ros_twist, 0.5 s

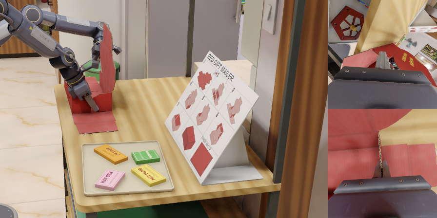R 554 -100 23, 49 2 -87, 3 -100 0, 2. L 630 211 60, -4 -88 -48, 42 -45 79, 0. Base. Camera 357 -1928 816, 22 89 -40, 97 -23 3

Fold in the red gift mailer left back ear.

right_twist: {linear: {x: 0.000, y: 0.000, z: 0.000}, angular: {x: 0.00, y: 0.00, z: 0.00}}
right_gripper: {position: 0.000}
left_twist: {linear: {x: 0.005, y: -0.064, z: -0.021}, angular: {x: 0.17, y: -0.71, z: -0.31}}
left_gripper: {position: 0.000}
cmd_vel: {linear: {x: 0.000, y: 0.000}, angular: {z: 0.000}}
